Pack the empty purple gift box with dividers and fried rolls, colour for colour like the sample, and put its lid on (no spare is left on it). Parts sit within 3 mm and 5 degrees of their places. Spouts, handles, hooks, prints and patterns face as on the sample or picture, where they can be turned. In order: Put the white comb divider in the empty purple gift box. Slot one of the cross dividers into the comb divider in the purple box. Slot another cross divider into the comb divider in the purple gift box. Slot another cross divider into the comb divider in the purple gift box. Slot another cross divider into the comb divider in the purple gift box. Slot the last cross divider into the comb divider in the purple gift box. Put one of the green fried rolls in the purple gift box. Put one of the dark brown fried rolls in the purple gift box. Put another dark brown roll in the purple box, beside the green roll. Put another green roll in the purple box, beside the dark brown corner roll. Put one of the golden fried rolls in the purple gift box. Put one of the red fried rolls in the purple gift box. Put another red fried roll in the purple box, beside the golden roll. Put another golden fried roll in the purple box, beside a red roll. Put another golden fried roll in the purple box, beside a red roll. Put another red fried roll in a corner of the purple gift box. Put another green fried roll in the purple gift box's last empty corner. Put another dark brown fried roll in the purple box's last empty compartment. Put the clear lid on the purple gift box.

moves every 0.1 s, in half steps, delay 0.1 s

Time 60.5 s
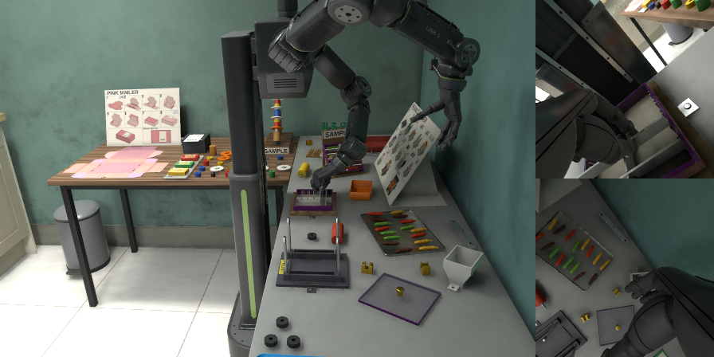C522 R597585521430571497571571504081t513490603i518589604m503590605r489590602l476588586e547503507 L541667624487599501599513494000t512465604i520457605m505455605r491464547l482465542e582590682

L499512502
L499506502
hold
hold
L498504503
L499510502t504476488i496514493m499512493
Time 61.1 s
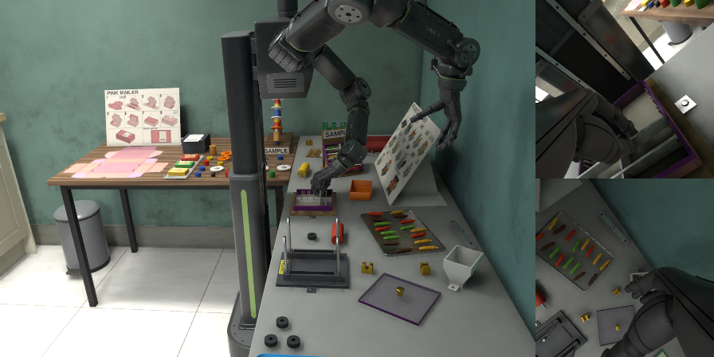C522 R597585521430571497571571504081t513490603i518589604m503590605r489590602l476588586e547503507 L541669624487599501599513494000t512465604i520457605m505455605r491464547l482465542e581591681

L499510502t501491497i499505498m500504498
Lt500501500i501500500m499500500
Lt500501500i501499500m498499500
Lt500501500i500498500m499498500
Lt500502500i500498500m500498500
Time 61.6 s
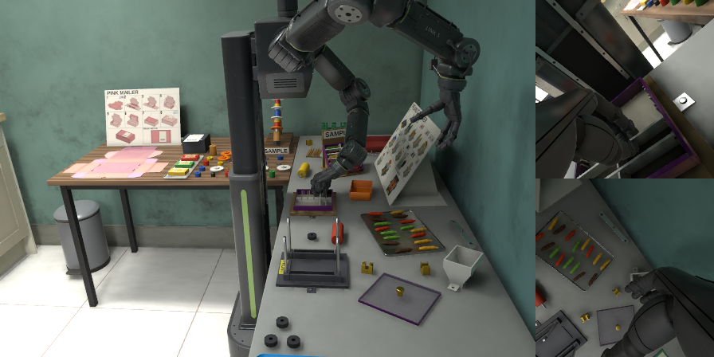C522 R597585521430571497571571504081t513490603i518589604m503590605r489590602l476588586e547503507 L541671624487599501599513494001t512468605i521455606m505454605r491464547l482465542e580592681

Lt500503500i500497500m499496500
Lm499498500
Li499497500m500499500r500502502l500501501
Lt501501500r501502503l500501504
hold
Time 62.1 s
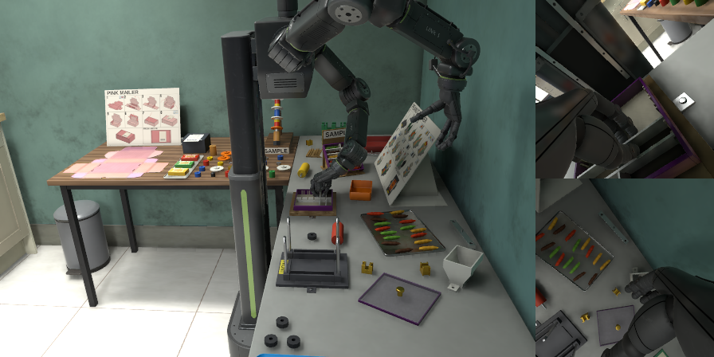C522 R597585521429571497571571504081t513490603i518589604m503590605r489590602l476588586e547503507 L541671624487599501599513494007t512470605i520451606m505451605r491465548l482466543e580592681

hold
L498478503r500500502
L497454505l501500501
L493426521l500500501
L485410542500502500500t500502500i500498500m500498500r500500502l500500501
